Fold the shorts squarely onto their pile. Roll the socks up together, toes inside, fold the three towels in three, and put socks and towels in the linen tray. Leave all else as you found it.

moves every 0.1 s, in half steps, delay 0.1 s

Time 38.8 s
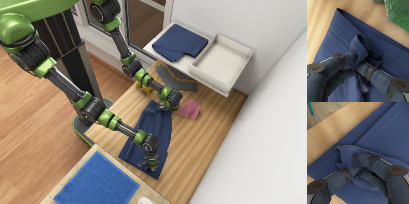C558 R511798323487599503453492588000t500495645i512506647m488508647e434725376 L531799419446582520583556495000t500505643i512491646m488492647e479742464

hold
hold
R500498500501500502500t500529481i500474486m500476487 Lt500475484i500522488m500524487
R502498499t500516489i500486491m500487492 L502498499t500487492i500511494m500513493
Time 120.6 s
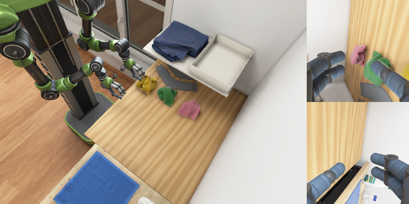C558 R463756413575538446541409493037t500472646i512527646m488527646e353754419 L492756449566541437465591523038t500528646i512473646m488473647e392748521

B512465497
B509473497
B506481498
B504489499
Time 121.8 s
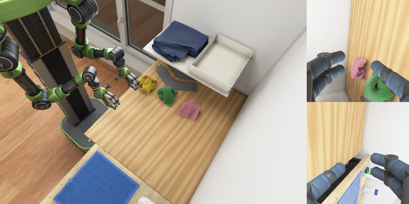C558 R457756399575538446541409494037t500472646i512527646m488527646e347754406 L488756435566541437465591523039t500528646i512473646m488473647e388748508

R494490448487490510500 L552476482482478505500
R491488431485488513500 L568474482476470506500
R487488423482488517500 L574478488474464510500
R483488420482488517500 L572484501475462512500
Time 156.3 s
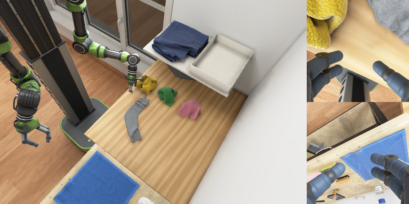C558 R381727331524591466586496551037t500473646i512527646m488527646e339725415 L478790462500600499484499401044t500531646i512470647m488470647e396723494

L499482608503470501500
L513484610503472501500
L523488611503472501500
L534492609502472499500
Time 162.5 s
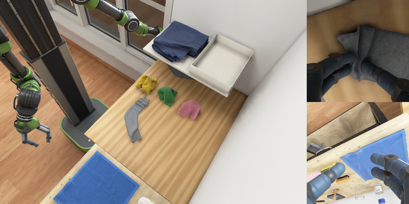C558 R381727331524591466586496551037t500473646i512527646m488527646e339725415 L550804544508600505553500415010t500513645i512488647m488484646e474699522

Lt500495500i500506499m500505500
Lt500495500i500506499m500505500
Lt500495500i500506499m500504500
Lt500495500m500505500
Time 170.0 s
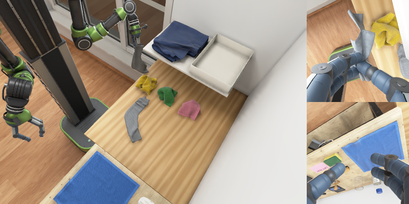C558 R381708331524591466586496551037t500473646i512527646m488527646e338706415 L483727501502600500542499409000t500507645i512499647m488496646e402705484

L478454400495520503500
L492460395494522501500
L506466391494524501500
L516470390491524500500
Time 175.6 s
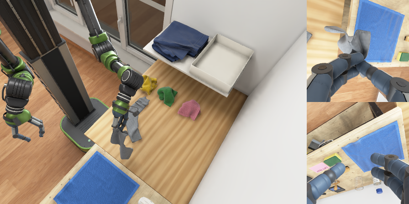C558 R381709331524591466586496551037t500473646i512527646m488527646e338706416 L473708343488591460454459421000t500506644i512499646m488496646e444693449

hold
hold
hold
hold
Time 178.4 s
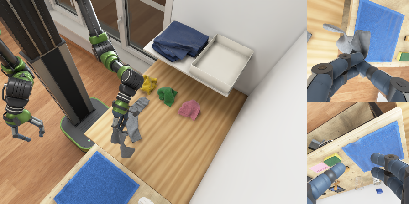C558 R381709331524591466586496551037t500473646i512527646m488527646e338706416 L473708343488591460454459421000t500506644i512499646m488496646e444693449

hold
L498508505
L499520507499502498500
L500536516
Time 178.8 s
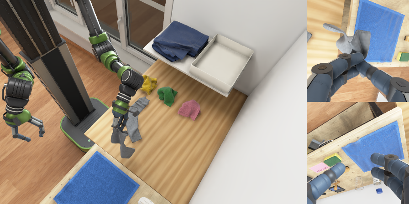C558 R381709331524591466586496551037t500473646i512527646m488527646e338706416 L473709343488591460454459421000t500506644i512499646m488496646e443693449

L503544526
L505544538500502500500
L510536547
L513528557
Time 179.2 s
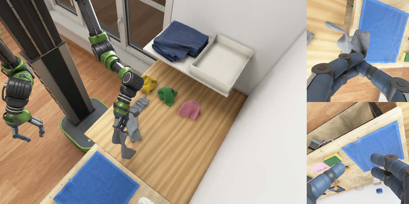C558 R381709331524591466586496551037t500473646i512527646m488527646e338706416 L474716347488591460453459422000t500506644i512499646m488496646e442696454

L515520560
L516520562
L515518560
L514524558
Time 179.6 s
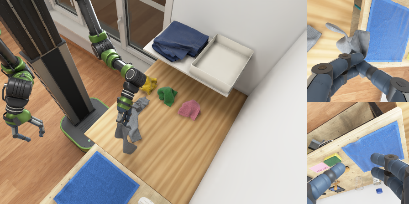C558 R381708331524591466586496551037t500473646i512527646m488527646e338706416 L477720357488591460452459422000t500506644i512499646m488496646e440699460

L513526557
L512532555503500501500
L511534553
L510536551
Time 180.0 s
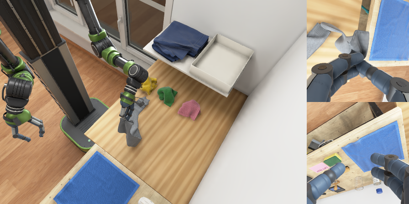C558 R381708331524591466586496551037t500473646i512527646m488527646e338706416 L479725366488591460453459422000t500506644i512499646m488496646e438701466

L510538551503500501500
L510538551503498501500
L510540551
L511540549
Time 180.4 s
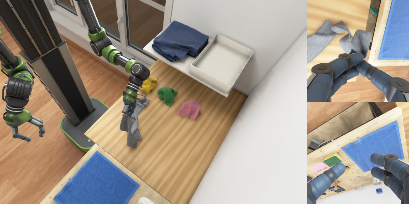C558 R381708331524591466586496551037t500473646i512527646m488527646e338706415 L481731375488591461453460421000t500506644i512499646m488496646e436703471

L511540549503500501500
L510540547503500501500
L510540547
L510542547503500501500
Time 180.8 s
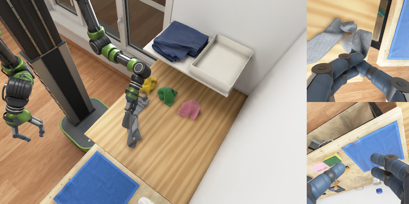C558 R381708331524591466586496551037t500473646i512527646m488527646e338706415 L483739383487592462454461420000t500506644i512499646m488496646e434704475

L510542547503500501500
L510544547
L510544547503500501500
L509544545
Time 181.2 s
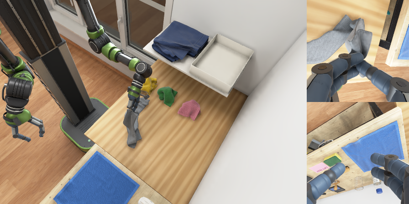C558 R381708331524591466586496551037t500473646i512527646m488527646e338706415 L485746390487592463454462420000t500506644i512499646m488496646e432705479

L511542544503498501500
L511544544
L510544543
L507536537502500499500
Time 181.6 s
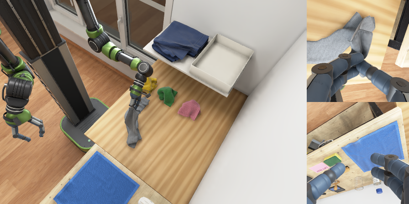C558 R381708331524591466586496551037t500473646i512527646m488527646e338706415 L487754398487592464455462419000t500506644i512499646m488496646e431705481

L505528529
L504516519502500499500
hold
hold
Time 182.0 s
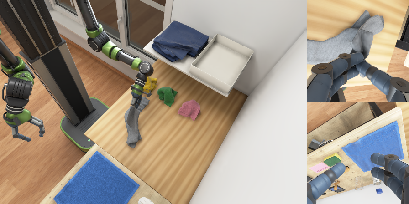C558 R381708331524591466586496551037t500473646i512527646m488527646e338706415 L488758402487593465455463419000t500506644i512499646m488496646e430705482

hold
hold
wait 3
L500506509
L501514518502500499500
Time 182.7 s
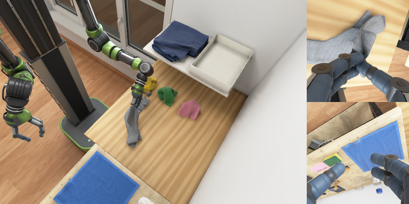C558 R381708331524591466586496551037t500473646i512527646m488527646e338706415 L488758402487593465455463419000t500506644i512499646m488496646e430705482

L502524529504500500500
L504532537
L506536543506500499500
L508540546
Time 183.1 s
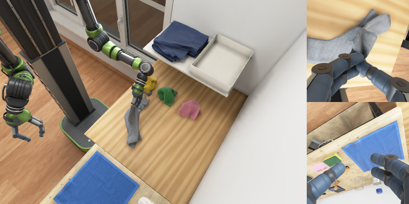C558 R381708331524591466586496551037t500473646i512527646m488527646e338706415 L488762407487593467455465418000t500506644i512499646m488496646e429706483

L508540546506500499500
L508540543506500499500
L508540543508500498500
L508540543
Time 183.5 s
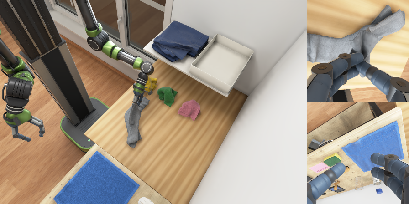C558 R381708331524591466586496551037t500473646i512527646m488527646e338706415 L490770415488595471455468417000t500506644i512499646m488496646e429706484

L508540543508502498500
L508540543
L509540541507500496500
L509542541507500496500
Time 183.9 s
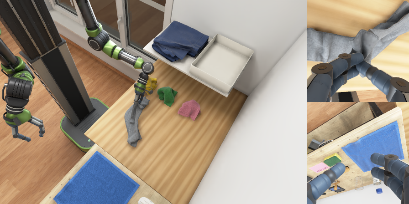C558 R381708331524591466586496551037t500473646i512527646m488527646e338706415 L491776421488596474454471416000t500506644i512499646m488496646e430706485

L511542540509500495500
L511544540510500497500
L511544540510500497500
L511544540510500497500
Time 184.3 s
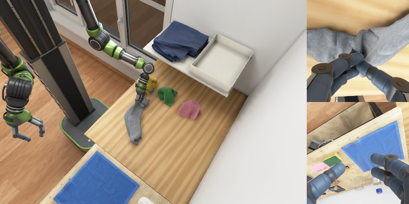C558 R381708331524591466586496551037t500473646i512527646m488527646e338706415 L493784428490597478454476415000t500506644i512499646m488496646e431705485

L511544540509500495500
L513542539509500495500
L512544537510500494500
L512544534512500493500
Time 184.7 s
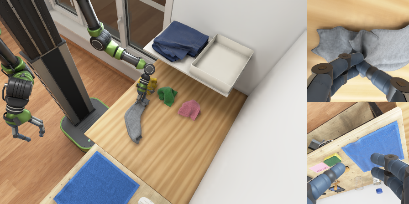C558 R381708331524591466586496551037t500473646i512527646m488527646e338706415 L496792435492598483453481413000t500506644i512499646m488496646e434705485

L512546534517500493500
L511544533517500490500
L509534525516500491500
L504522516514500492500
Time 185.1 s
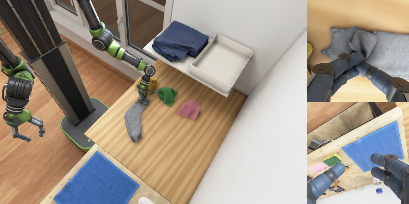C558 R381708331524591466586496551037t500473646i512527646m488527646e338706415 L498799440496600492453491412000t500506644i512499646m488496646e436705484

L502510508
Li500523486
hold
hold
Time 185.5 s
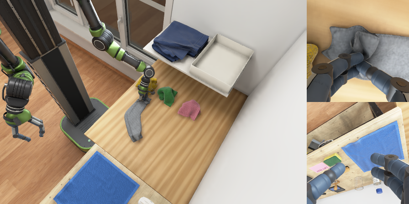C558 R381708331524591466586496551037t500473646i512527646m488527646e338706415 L498802442499600497453497412000t500506644i512499646m488496646e436704484

hold
hold
L498500501
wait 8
L498500501
hold
hold
hold
hold
L501496497503504498500t500472482
L503494496507508496500t500482489i500513492m500513492
L503494496t500505498i500490499m500492499
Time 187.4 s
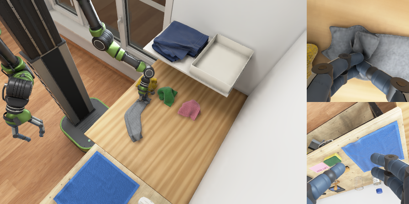C558 R381708331524591466586496551037t500473646i512527646m488527646e338706415 L499802442499600498452498412000t500506644i512499646m488496646e436704483

Lt500522501i500474500m500480500
Lt500528502m500472501
Lt500525502i500474501m500475501
L498498501t500512500i500486500m500486500
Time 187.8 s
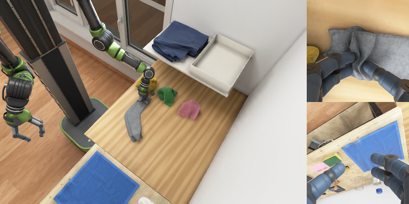C558 R381708331524591466586496551037t500473646i512527646m488527646e338706415 L499801441500600500450500414032t500527645i512478646m488476647e436704483

Lt500503500m500495500
L498498501i500498500
Lm500501500
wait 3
L500502500
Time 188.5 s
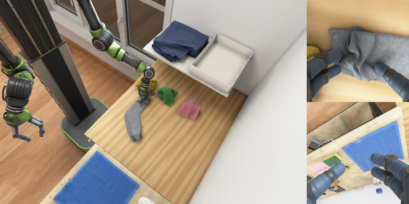C558 R381708331524591466586496551037t500473646i512527646m488527646e338706415 L499801441500600500450500414048t500533645i512468646m488468646e436704483

L500506500
L500512500
L500514500
L500514500
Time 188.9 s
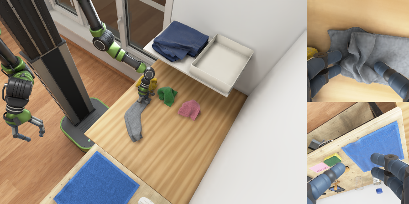C558 R381708331524591466586496551037t500473646i512527646m488527646e338706415 L499803441500600500450500413048t500533645i512468646m488468646e438704483

L500512500
hold
hold
hold
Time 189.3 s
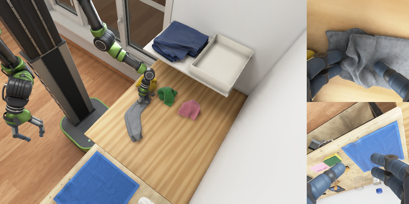C558 R381708331524591466586496551037t500473646i512527646m488527646e338706415 L499804441500600500450500414048t500533645i512468646m488468646e439704482

hold
hold
L498504501
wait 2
Lt500496500i500504500m500504500
Lt500495500i500505500
hold
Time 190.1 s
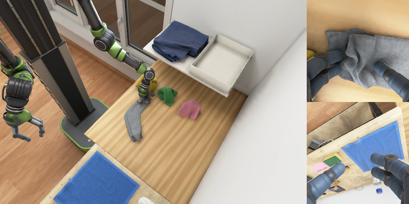C558 R381708331524591466586496551037t500473646i512527646m488527646e338706415 L499804441500600500450500414044t500531645i512470646m488470646e439704482

Lt500495500i500505500m500505500
Lt500495500i500505500
Lm500504500
Lt500496500i500505500m500504500
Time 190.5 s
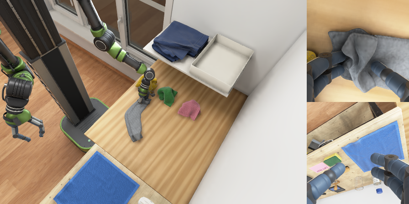C558 R381708331524591466586496551037t500473646i512527646m488527646e338706415 L499804441500600499450500414035t500527645i512476646m488474646e439704482

Lt500496500i500505500m500504500
Lt500496500m500504500
Lt500496500i500505500m500504500
Lt500496500i500505500m500504500
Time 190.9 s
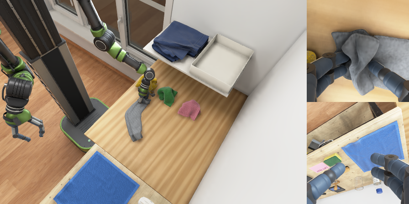C558 R381708331524591466586496551037t500473646i512527646m488527646e338706415 L499804441500600499450500414028t500524645i512480646m488478646e439704482

Lt500496500m500504500
Lt500496500i500505500m500504500
Lt500496500i500505500m500504500
Lt500496500i500505500m500504500
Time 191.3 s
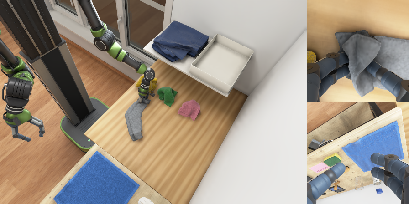C558 R381708331524591466586496551037t500473646i512527646m488527646e338706415 L499804441500600499450500414018t500519645i512486647m488482646e439704482

Li500505500
Lt500496501i500505500m500504501
Li500505500
Lt500496501i500505500m500504501
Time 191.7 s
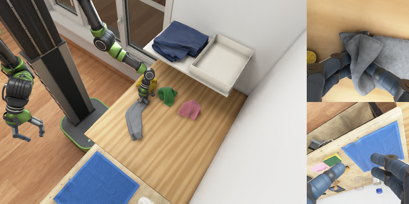C558 R381708331524591466586496551037t500473646i512527646m488527646e338706415 L499804441500600499450500414012t500517646i512491647m488485647e439704482

Lt500495500i500505500m500505500
Lt500497500i500506500m500506500
Lt500500499i500506499m500506499
Li500507499m500506499
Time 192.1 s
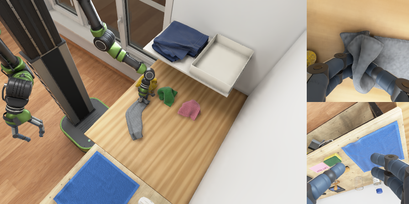C558 R381708331524591466586496551037t500473646i512527646m488527646e338706415 L499804441500600499450500414006t500515646i512494648m488490647e439704482

L497506504m500506500
Lm500506500
Lt500501500i500503499m500506500
Lm500507499
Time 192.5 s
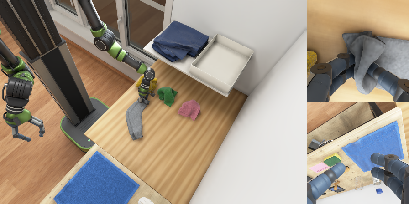C558 R381708331524591466586496551037t500473646i512527646m488527646e338706415 L500804441500600500450500414005t500517645i512496648m488494647e439704482

Lt500489496i500511495m500509496
Lt500477490i500519490m500516491
Lt500469483i500526484m500522486
hold
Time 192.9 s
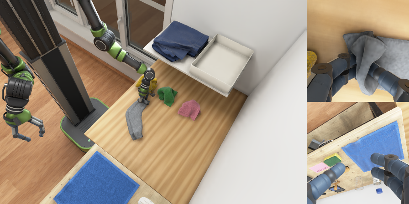C558 R381709331524591466586496551037t500473646i512527646m488527646e338706415 L500804441500600500450500414001t500516644i512498647m488498646e439704482

hold
hold
hold
hold
hold
hold
hold
hold
hold
hold
Lt500472485
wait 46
L496494500510504494500
L494486497519508489500
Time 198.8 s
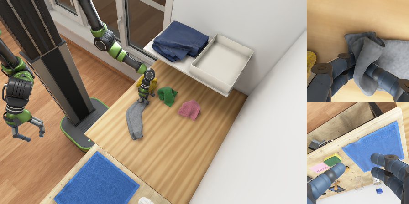C558 R381708331524591466586496551037t500473646i512527646m488527646e338706415 L500804441501600501449501414000t500515644i512498647m488497646e439704482

L494484497517508490500
L496488497510504494500
hold
hold
